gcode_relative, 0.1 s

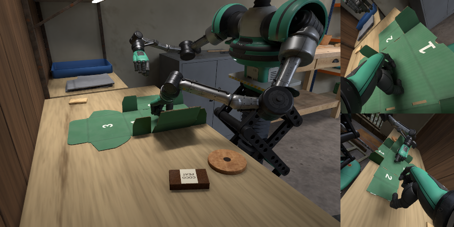R 477 -258 954, 0 14 -99, 6 99 14, 27, tips 16 18 107, 16 76 108, 6 44 74, -10 40 66, -21 39 60. L 475 35 838, 1 0 -100, -12 99 0, 24, tips 15 -19 106, 17 -73 106, 6 -44 73, -10 -40 65, -21 -40 58. Base. Camera 740 833 1241, -31 -86 -40, -94 34 -1

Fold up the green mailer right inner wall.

T1 G91 G1 X0.0 Y-3.2 Z-22.3 A0.2 B-0.2 C-0.1 S27.1
T2 G91 G1 X0.0 Y0.0 Z0.0 A0.0 B0.0 C0.0 S26.2
